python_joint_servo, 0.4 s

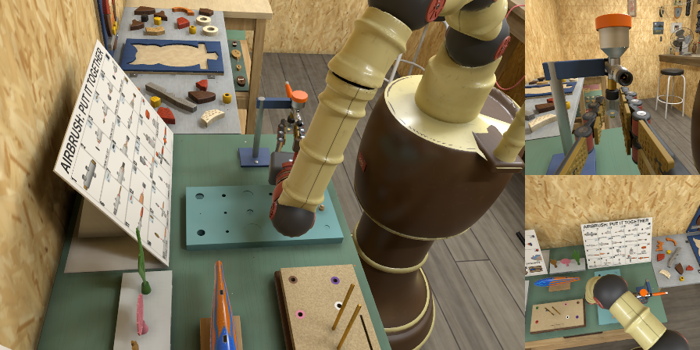R joints -37 46 31 86 -47 102 -12, 439 65 119, -13 -99 0, -99 13 -1, 20. Torso joints 257. Base. Camera 635 855 713, -13 -72 -68, -99 9 10
arm.servo_j([-0.653, 0.799, 0.534, 1.501, -0.814, 1.777, -0.206])
arm.gripper.move(0.020)
torso.move(0.257)
base.move(0.000, 0.000, 0.000)

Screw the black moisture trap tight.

arm.servo_j([-0.861, 0.596, 0.720, 1.836, -1.252, 1.564, 0.032])
arm.gripper.move(0.016)
